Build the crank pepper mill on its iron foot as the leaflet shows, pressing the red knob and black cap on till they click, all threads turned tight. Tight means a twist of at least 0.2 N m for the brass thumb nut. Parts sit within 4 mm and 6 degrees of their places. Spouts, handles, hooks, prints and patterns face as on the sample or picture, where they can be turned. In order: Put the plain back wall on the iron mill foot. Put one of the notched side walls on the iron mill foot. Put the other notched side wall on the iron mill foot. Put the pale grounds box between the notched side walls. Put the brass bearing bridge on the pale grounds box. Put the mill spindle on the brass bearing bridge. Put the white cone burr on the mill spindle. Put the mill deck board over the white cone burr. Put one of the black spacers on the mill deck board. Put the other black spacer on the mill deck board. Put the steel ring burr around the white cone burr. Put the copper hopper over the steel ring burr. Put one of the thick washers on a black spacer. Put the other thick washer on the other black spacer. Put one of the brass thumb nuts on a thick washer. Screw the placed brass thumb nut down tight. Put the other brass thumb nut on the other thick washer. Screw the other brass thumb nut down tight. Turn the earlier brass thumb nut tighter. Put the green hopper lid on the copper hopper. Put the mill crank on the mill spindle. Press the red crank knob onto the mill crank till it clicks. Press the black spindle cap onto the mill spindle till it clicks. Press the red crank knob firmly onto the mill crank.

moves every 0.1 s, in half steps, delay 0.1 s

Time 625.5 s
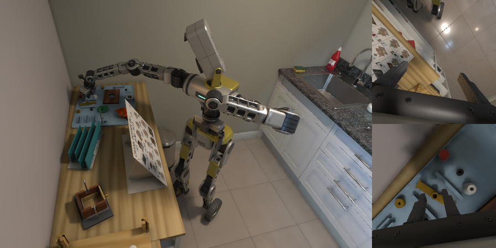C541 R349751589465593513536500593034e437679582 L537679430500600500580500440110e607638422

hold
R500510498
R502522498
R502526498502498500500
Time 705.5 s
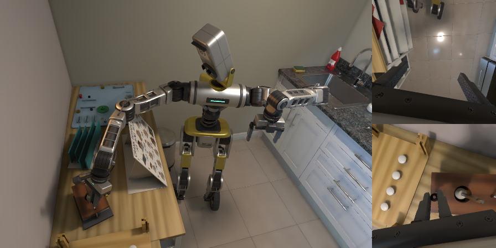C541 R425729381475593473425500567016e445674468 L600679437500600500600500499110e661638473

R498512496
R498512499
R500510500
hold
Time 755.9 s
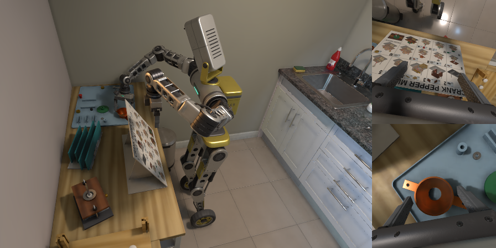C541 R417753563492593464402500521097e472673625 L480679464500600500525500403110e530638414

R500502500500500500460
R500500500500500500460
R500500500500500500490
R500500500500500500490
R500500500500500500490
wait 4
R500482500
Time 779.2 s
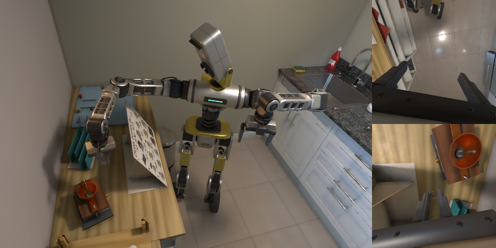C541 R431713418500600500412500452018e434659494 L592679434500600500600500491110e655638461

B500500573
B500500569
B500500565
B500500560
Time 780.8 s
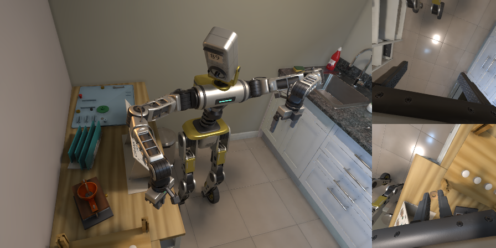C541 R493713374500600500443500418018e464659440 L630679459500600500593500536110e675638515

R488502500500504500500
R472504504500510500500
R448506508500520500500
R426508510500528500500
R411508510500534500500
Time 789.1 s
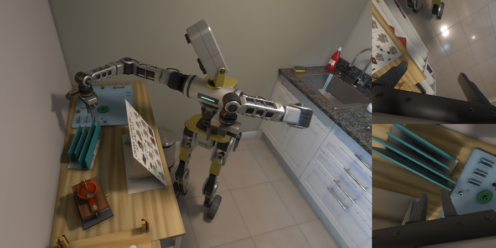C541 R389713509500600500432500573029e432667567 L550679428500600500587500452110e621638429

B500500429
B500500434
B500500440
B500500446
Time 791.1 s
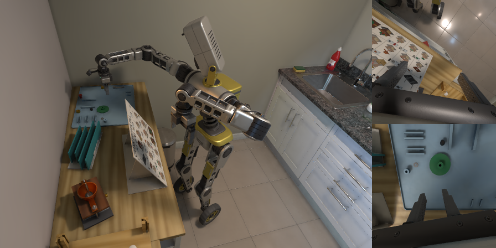C541 R392724570500600500456500590035e453667608 L511679439500600500561500421110e577638412

R476580442498474501500
R477580444498476501500
R478578450499478502500
R483574459501482502500
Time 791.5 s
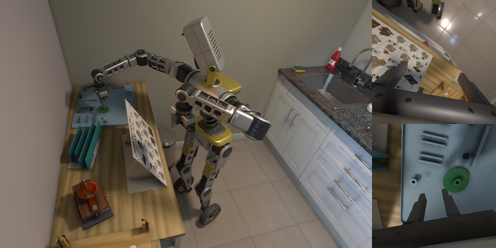C541 R387742558501600500440500580035e446670596 L511679439500600500561500420110e576638412

R490550476500490500500
R495526491
hold
R501502502
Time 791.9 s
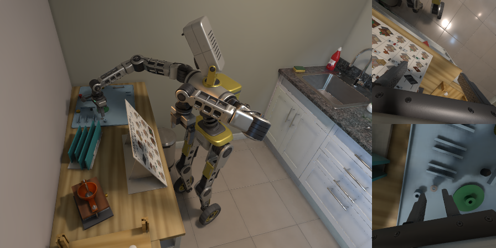C541 R385753552501600500433500575035e443675588 L511679439500600500561500420110e576638412

hold
hold
R500512500e499498496
R499524498
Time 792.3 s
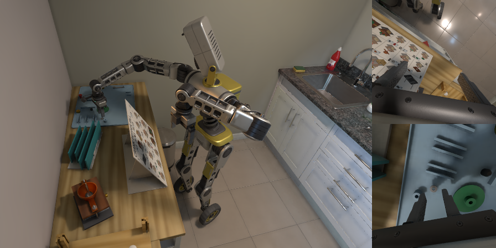C541 R385753552500600500434500575035e443675588 L511679439500600500561500420110e576638412

R499532498
R500532500
R500524500
R500516500
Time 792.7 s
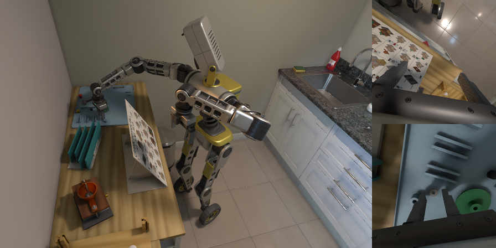C541 R385759552501600500434500575035e442677586 L511679439500600500561500420110e576638412

hold
hold
R500500500500500500465
hold
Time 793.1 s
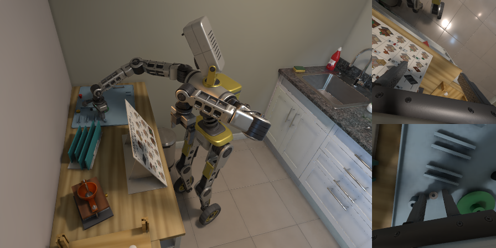C541 R385761552500600500434500575035e442678585 L511679439500600500561500420110e576638412

hold
hold
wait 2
R502478499
R502452499
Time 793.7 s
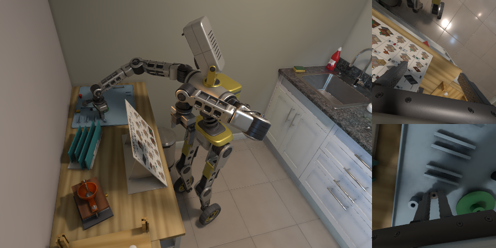C541 R385761552500600500434500575018e442678585 L511679439500600500561500420110e576638412

R500424500
R500408500
R500400500500500500500
R500400500
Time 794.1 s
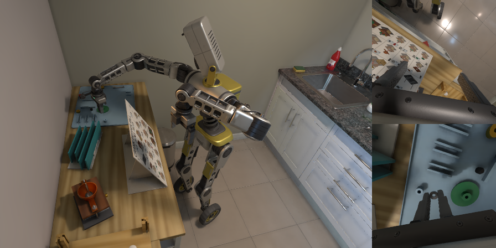C541 R385744552500600500434500575018e443672589 L511679439500600500561500420110e576638412

R500406500
R500420500e505468503
R500444500
R500464500
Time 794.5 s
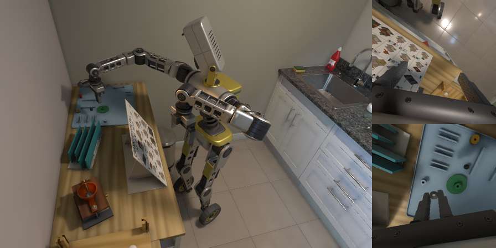C541 R385725552500600500434500575018e445665592 L511679439500600500561500420110e576638412

R500484500
hold
hold
hold
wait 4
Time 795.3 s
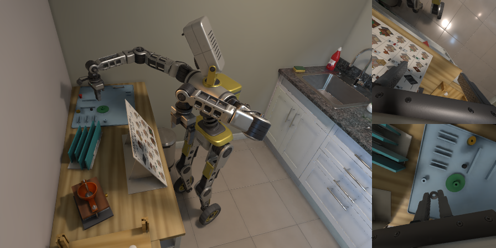C541 R385722552500600500434500575018e445663592 L511679439500600500561500420110e576638412

B500500502
B500500509
B500500520
R501500496 B500500531
L501500498 B500500540
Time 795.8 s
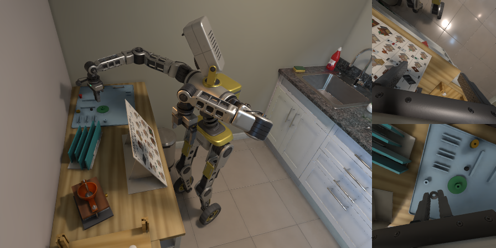C541 R384722548500600500432500573018e443663589 L513679438500600500563500422110e580638412

B500500549
R500500498 L502500500 B500500557
B500500564
B500500570
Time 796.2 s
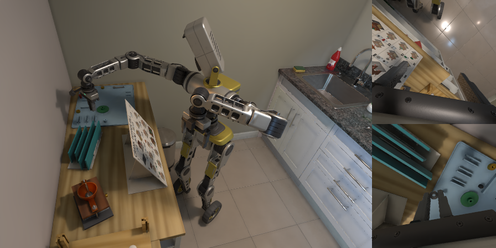C541 R383723523500600500422500563018e436663572 L527679433500600500573500432110e596638417

B500500576
R500500500 L502500500 B500500579
B500500581
B500500582
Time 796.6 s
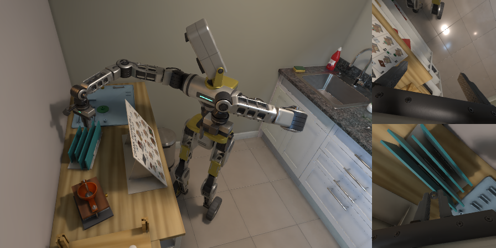C541 R389723484500600500410500544018e429663544 L549679428500600500586500449110e620638428

B500500581
B500500579
B500500576
B500500571
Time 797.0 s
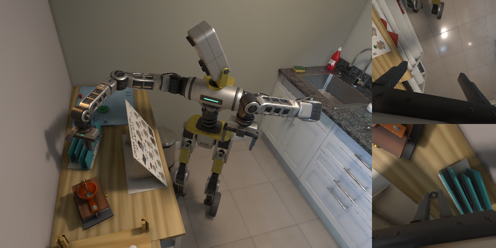C541 R404723445500600500402500521018e430663513 L573679429500600500596500471110e642639446

B500500565
B500500558
L498500499 B500500550
R499500502 B500500541
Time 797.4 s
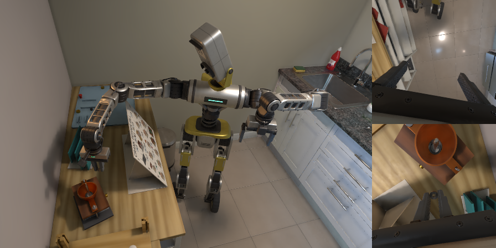C541 R424723417500600500400500502018e435663488 L593679434500600500600500491110e657639464

B500500532
B500500522
R497500500 L497500500 B500500511
R496500502
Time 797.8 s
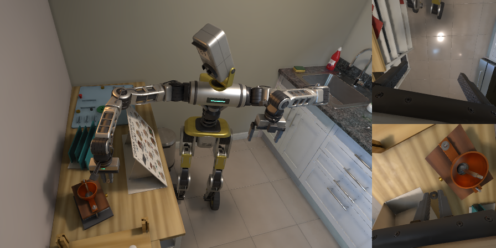C541 R436723404500600500400500492018e440663476 L602679438500600500600500501110e663638474

hold
hold
hold
R497500500
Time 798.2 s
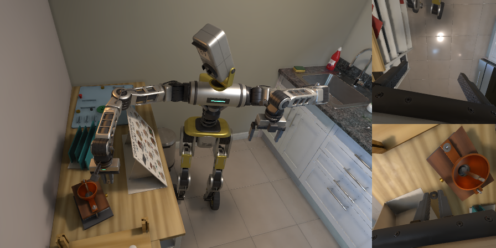C541 R436723404500600500400500491018e440663476 L602679438500600500600500501110e663638475

R477500508500506500500
R454502516500514500500
R432502522500520500500
R417502525500522500500
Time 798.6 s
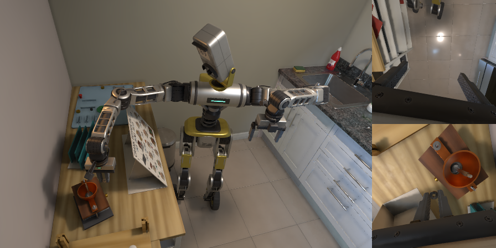C541 R429723406500600500400500498018e439664477 L602679438500600500600500501110e663638475

R410502528500524500500
R411504526499524502500
R423512523500520503500
R440520518502516501500
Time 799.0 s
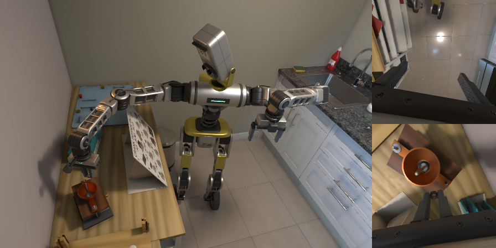C541 R411723412500600500401500515018e438666479 L602679438500600500600500501110e663638475

R466520509
R489514502
R500506500499500502500
hold
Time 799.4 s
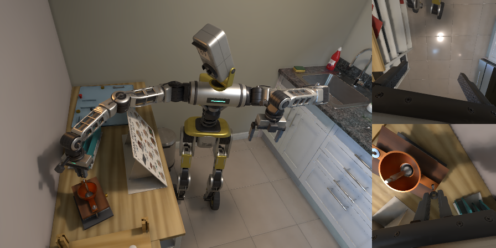C541 R405727413500600500402500520018e439668477 L602679438500600500600500501110e663638475

hold
hold
R500506497
R501514496
R502520494
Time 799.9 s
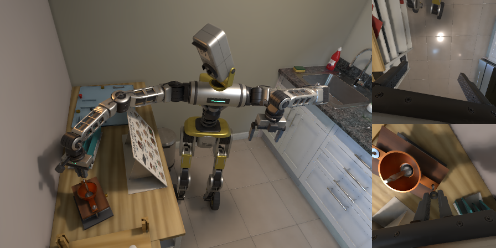C541 R404727413500600500402500520018e438668477 L602679438500600500600500501110e663638475

R500518493
R500516497
R498512499
R500510500
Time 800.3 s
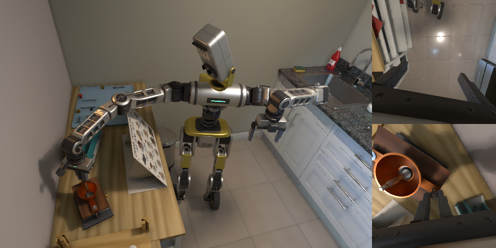C541 R405731412500600500402500520018e439670476 L602679438500600500600500501110e663638475

R500508500
hold
hold
R500500500
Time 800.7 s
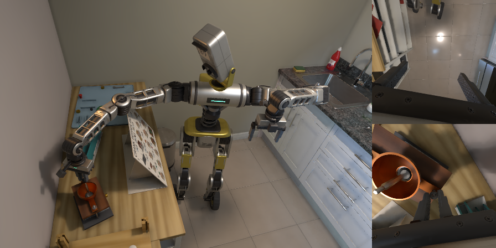C541 R405733412500600500402500520018e439671475 L602679438500600500600500501110e663638475

hold
R500502500
R500508500
R500516500
R500518500
R500514500
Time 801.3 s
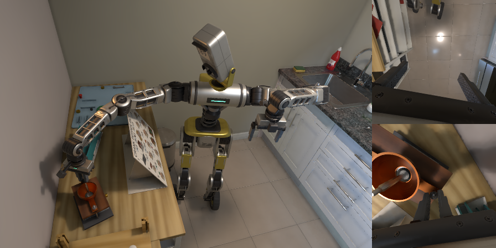C541 R405735412500600500402500520018e439671475 L602679438500600500600500501110e663638475

hold
hold
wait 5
R500500500500502500511
hold
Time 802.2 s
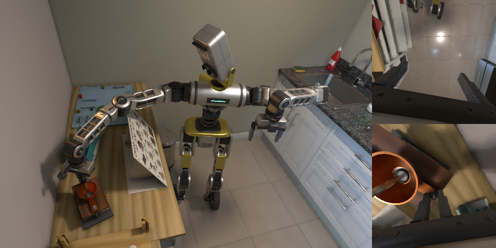C541 R405736412500600500402500520018e439672475 L602679438500600500600500501110e663638475

hold
hold
R499488502
R499466502
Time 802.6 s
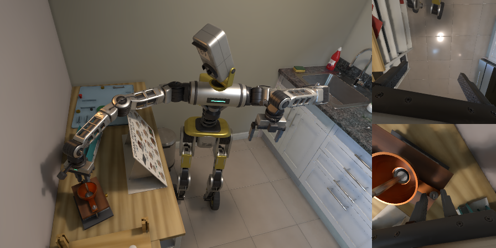C541 R405736412500600500402500521029e439672475 L602679438500600500600500501110e663638475

R510454507
R527462520
R545484536
R558512546
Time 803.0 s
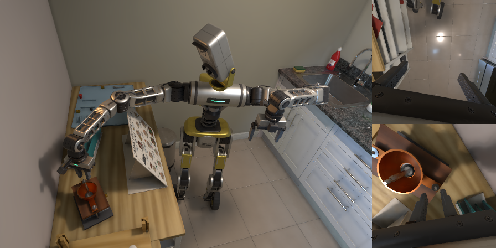C541 R407729414499600500402499521029e437668480 L602680438500600500600500501110e663638475

R551524538
R527516520
hold
hold
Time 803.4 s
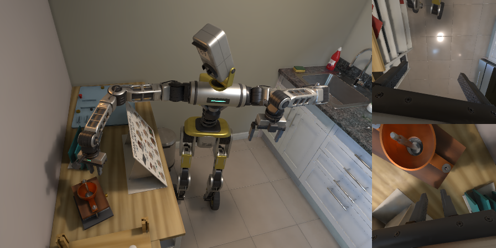C541 R416732422499600500402499521029e431670492 L602679438500600500600500501110e663638475

hold
B500500497
B500500490
R500500500 B500500480
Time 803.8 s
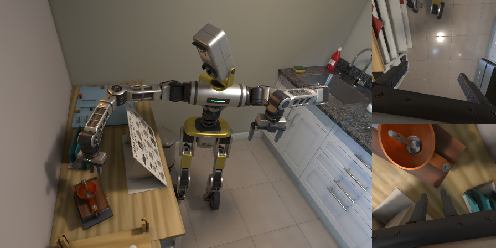C541 R416731422499600500402499522029e431670492 L601679438500600500600500501110e663638474

R499500502 B500500469
L497500501 B500500459
R499500502 B500500450
R499500502 L498500499 B500500441
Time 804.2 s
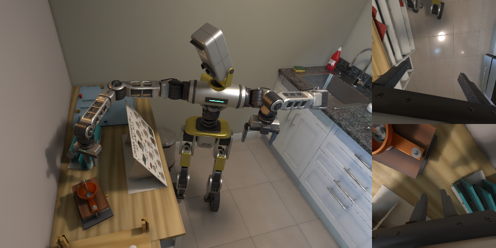C541 R406731437499600500405499531029e429670503 L592680434500600500600500491110e658638466

B500500434
R499500502 B500500428
B500500424
R499500502 B500500421
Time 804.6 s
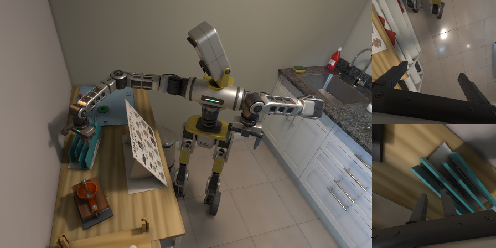C541 R390731470500600500413500550029e426670528 L572680429500600500596500471110e644638448

B500500419
B500500419
B500500420
B500500423
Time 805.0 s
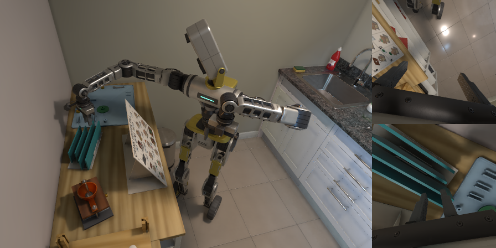C541 R381731511500600500428500569029e430670560 L548680428500600500586500449110e622638429

B500500427
B500500433
L500500500 B500500440
R500500498 B500500447
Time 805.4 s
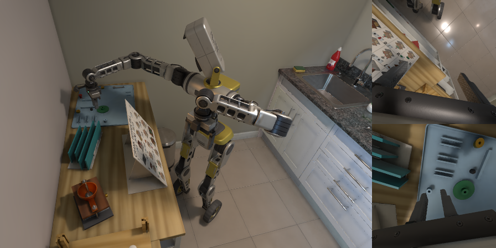C541 R381731549500600500444500583029e440670587 L527679433500600500573500432110e599638418

B500500456
R500500498 B500500466
L502500500 B500500477
R500500498 B500500488
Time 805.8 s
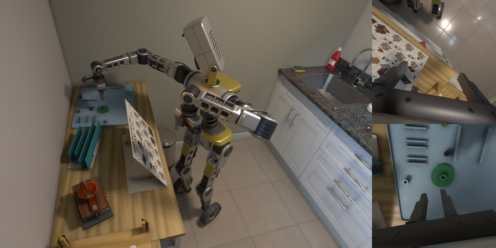C541 R385731570500600500454500589029e448670602 L515679437500600500565500424110e583638413

R499500496
hold
hold
hold
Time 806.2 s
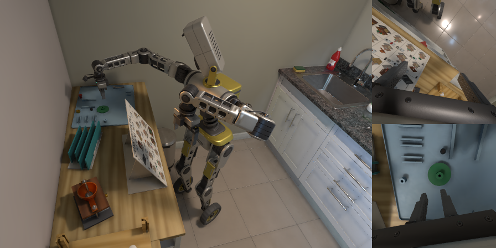C541 R385731571500600500455500589029e450670604 L515680437500600500564500423110e581638413

hold
R496502509499504502500
R492506523498510507500
R485512543497520511500
R478518559494526516500
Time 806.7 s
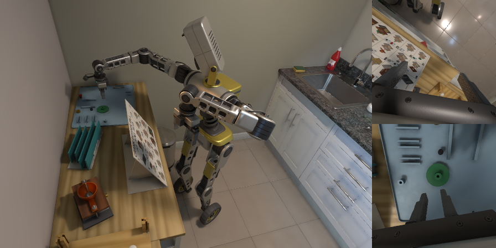C541 R385732574497600500458499591029e451670605 L515680437500600500564500423110e581638413

R475520569494530518500
R473520571495530520504
R473518571495530520500
R473518571497532519503
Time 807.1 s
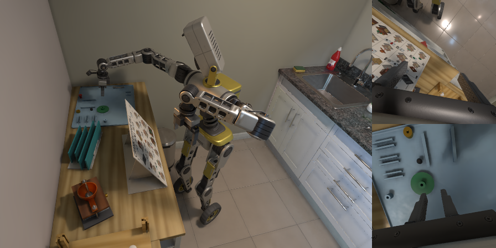C541 R379736587485599497478499598033e456673612 L515679438500600500564500423110e581638413

R473518571499532519500
R473518571499530521500
R474518573501530520500
R476518573501532520500
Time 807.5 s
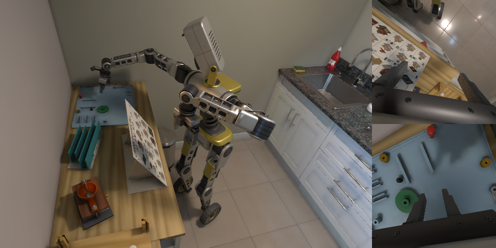C541 R374740603470595501501499600036e460675617 L514679437500600500564500423110e581638413

R476518575503532520500
R474518575505530519500
R474518575505530519500
R476518575505530519500
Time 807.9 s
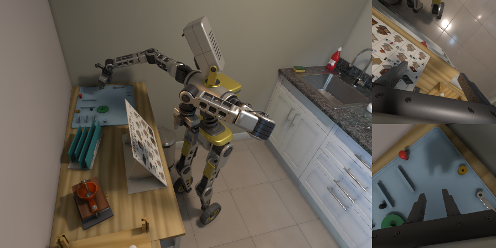C541 R368744619458590511524499597036e461676618 L515679438500600500564500423110e581638413

R477516576507530519500
R476516575509530518500
R478524566508528516500
R483530554506524513500
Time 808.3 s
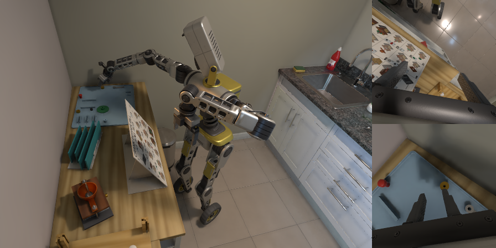C541 R363747635450583526545500589036e458677615 L515679438500600500564500423110e581638413

R490526534504514507500
R497516513
R501508502
hold
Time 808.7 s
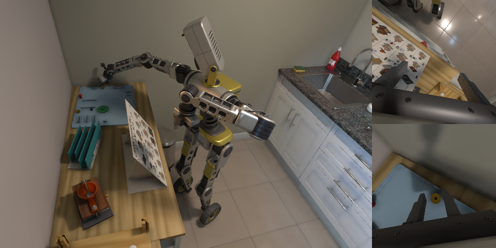C541 R361753642449579534555500584036e454680609 L514679438500600500564500423110e581638413

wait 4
R499500498
hold
hold
hold
R500510500500500500497
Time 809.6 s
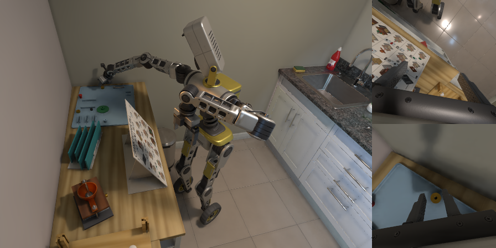C541 R361753642449579534555500584036e454680609 L514679438500600500564500423110e581638413

R500520500
R500526500
R500524500
R500518500
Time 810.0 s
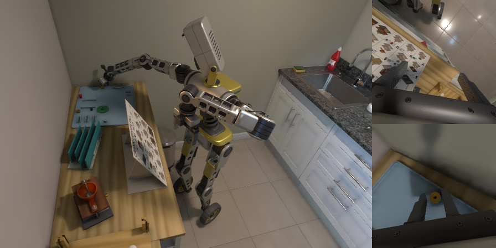C541 R361756642449579534555500584033e452682607 L514679438500600500564500423110e581638413

R500512500
R500506500
hold
hold
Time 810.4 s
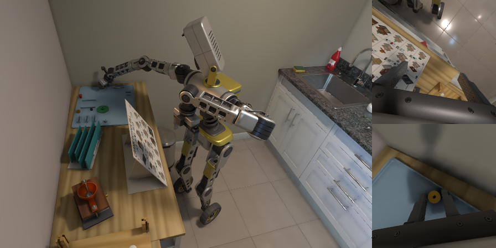C541 R361759642449579534555500584033e452684606 L514679438500600500564500423110e581638413

R500500500500500500489
hold
hold
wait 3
R500478500
